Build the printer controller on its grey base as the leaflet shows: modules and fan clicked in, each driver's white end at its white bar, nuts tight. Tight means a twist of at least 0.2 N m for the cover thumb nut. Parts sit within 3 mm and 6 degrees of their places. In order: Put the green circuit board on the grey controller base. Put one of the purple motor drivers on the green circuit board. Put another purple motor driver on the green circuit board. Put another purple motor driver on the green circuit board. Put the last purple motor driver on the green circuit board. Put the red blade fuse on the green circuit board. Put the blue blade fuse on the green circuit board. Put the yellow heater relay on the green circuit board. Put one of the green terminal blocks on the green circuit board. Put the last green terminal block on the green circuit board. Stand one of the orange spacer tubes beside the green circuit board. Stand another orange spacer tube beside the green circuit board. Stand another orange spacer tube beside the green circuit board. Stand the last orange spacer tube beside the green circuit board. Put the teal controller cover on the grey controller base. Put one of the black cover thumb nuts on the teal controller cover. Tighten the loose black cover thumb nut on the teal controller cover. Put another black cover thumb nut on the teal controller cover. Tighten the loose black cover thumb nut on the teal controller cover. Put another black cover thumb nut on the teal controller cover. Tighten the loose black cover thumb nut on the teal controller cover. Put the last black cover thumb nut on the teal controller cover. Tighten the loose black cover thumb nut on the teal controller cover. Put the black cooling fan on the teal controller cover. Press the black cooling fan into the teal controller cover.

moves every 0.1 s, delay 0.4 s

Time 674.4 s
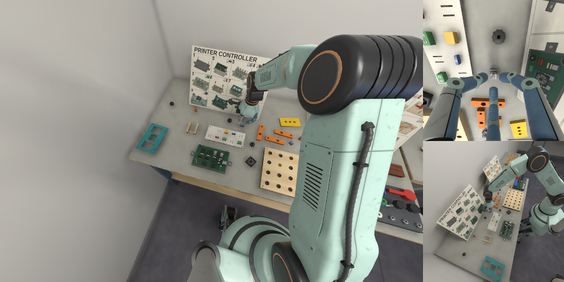C563 R547656362500600500573500568024t500480647i517510647m483510647e551536297

hold
hold
Rt500506500i495497500m505497500
hold
Rt500506500i495497500m505497500
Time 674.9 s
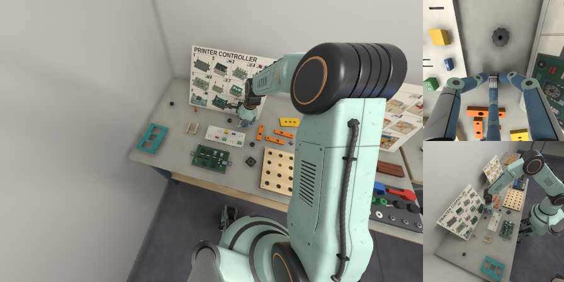C563 R547662362500600500572500569024t500480647i517510647m483510647e551539299

Rt500506500i494497500m505497500
Rt500502499i498498499m502499499
Rt500505497i493495496m507496496
Rt500509494i488492492m512493492
Rt500511494i485492491m514492491
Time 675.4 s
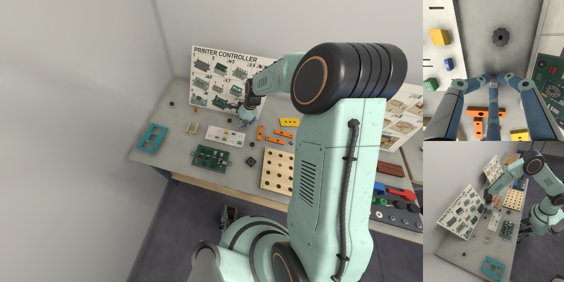C563 R547662362500600500572500569014t500485647i513508647m487508647e551539299

hold
Ri487492492m512493493
hold
Ri487491492
hold
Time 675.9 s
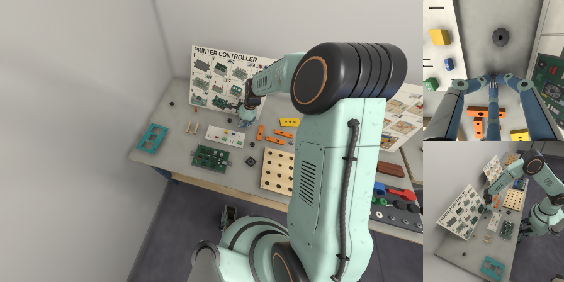C563 R547662362500600500572500569010t500487646i512507647m489506646e551539299

R500499500
R500494500
R500487500
R500478499
R497472497500498500500
R485471487500488500500
R473475475500477500500
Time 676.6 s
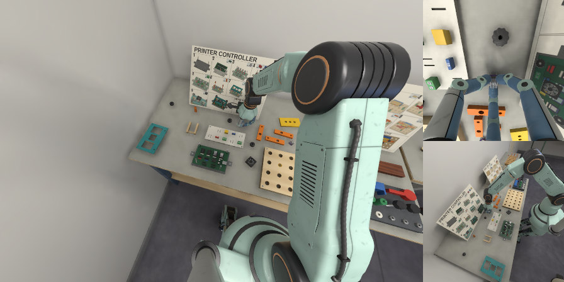C563 R547661362500600500572500569010t500487646i511507647m489506646e551539299

R465483468500469500500
R463493467499465500500
R463498468499462500500
R465500469499462500500
R466500468500462500500
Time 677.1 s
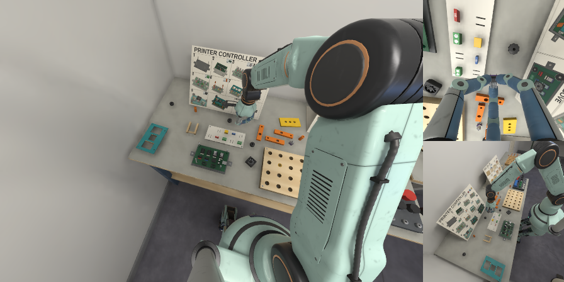C563 R539647355500600501554499584010t500487646i511507647m489506646e549529290

R465500468500461500500
R464500467499462500500
R463501467499464500500i487490491
R464507468500467500500
R470513472500474500500
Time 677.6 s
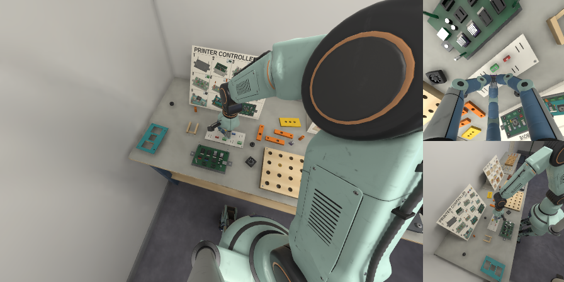C563 R519646337500600501485499599010t500487646i511507647m489506646e541522281

R482519483499485500500
R493521494499494501500
R499514499
hold
R500500500500500500500
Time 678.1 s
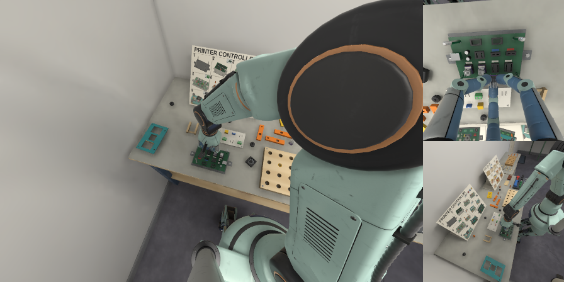C563 R501650321501600501432500574010t500487646i512507646m489506646e532520275

hold
R500500501
R501502501502498502500
R502503500503497503500
R501503500502498502500
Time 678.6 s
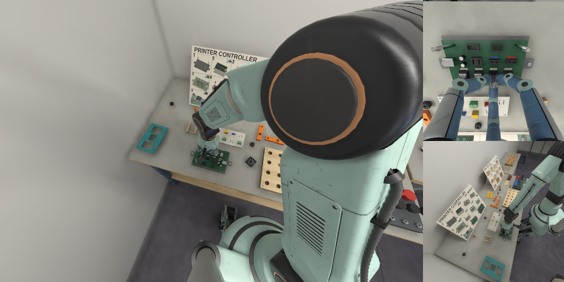C563 R500655320500600500430500572010t500487646i512507646m489506646e530523278

R500503500
R500503501
hold
R499500501
hold
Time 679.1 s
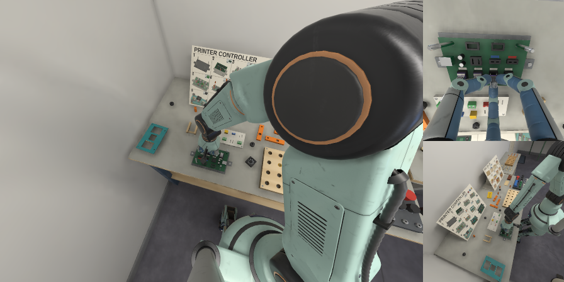C563 R500656320498600503428496570010t500487646i512507646m489506646e530522278

R501501500i488489492m512494494
R503501500
R501500500
R498500501
R499500501
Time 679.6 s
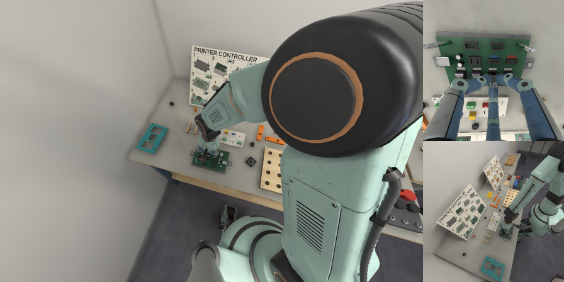C563 R500657321498600503428496570010t500487646i512507646m489506646e530523279

R502500501
R502501499
R500501498
R499502499
hold
